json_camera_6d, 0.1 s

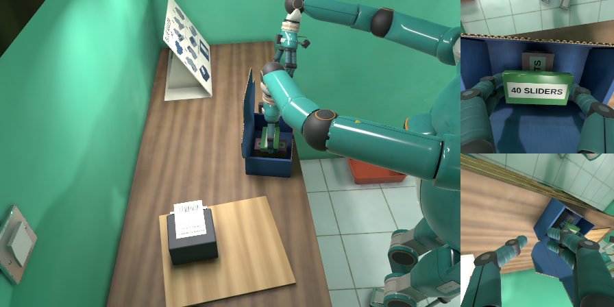R 175 -269 1364, -16 94 31, 39 35 -85, 32, tips 0 -25 145, 12 24 146, -12 23 147. L 135 -54 1282, 6 72 69, -15 69 -71, 100, tips 0 59 146, 12 -58 147, -12 -58 147. Base. Camera 907, -6 -73 -68
{"right": {"position": [0.175, -0.269, 1.364], "rotation": [0.907, 0.020, 0.420, 0.387, 0.351, -0.853], "gripper": 0.032, "thumb": [0.000, -0.025, 0.145], "index": [0.012, 0.024, 0.146], "middle": [-0.012, 0.023, 0.147]}, "left": {"position": [0.135, -0.054, 1.282], "rotation": [0.987, 0.061, -0.149, -0.150, 0.687, -0.711], "gripper": 0.100, "thumb": [0.000, 0.059, 0.146], "index": [0.012, -0.058, 0.147], "middle": [-0.012, -0.058, 0.147]}, "base": [0.000, 0.000, 0.000]}

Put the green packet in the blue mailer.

{"right": {"position": [0.174, -0.270, 1.363], "rotation": [0.907, 0.021, 0.421, 0.387, 0.351, -0.853], "gripper": 0.032, "thumb": [0.000, -0.025, 0.146], "index": [0.012, 0.024, 0.147], "middle": [-0.012, 0.024, 0.147]}, "left": {"position": [0.135, -0.042, 1.293], "rotation": [0.987, 0.065, -0.148, -0.152, 0.690, -0.708], "gripper": 0.085, "thumb": [0.000, 0.052, 0.146], "index": [0.012, -0.053, 0.147], "middle": [-0.012, -0.053, 0.148]}, "base": [0.000, 0.000, 0.000]}
